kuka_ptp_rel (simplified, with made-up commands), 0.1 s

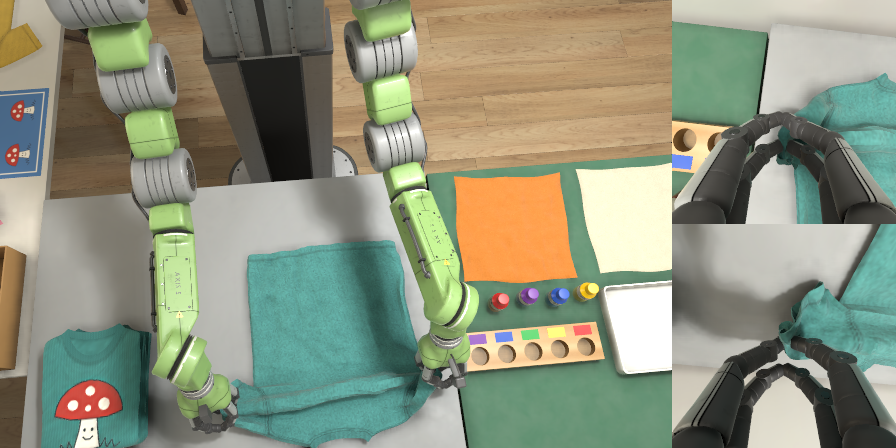R joints -3 16 19 58 159 82 58, 658 -156 66, 40 6 -92, -19 98 -2, 0, tips 19 -3 147, 18 13 147, -18 4 148, -18 -6 147. L joints 11 6 23 66 27 -83 108, 622 287 69, 42 3 -91, 8 -100 0, 0, tips 18 2 147, 18 -7 148, -18 -7 147, -18 10 147. Torso joints 805. Base. Camera 651 72 1179, -32 3 -95, 10 100 0

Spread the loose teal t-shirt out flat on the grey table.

R: PTP_REL {A1 -0.05, A2 0.17, A3 -0.55, A4 -0.43, A5 0.36, A6 -1.01, A7 0.39}
R: GRIP(0.0)
L: PTP_REL {A1 0.34, A2 0.43, A3 -0.52, A4 -0.61, A5 -0.14, A6 0.85, A7 -0.72}
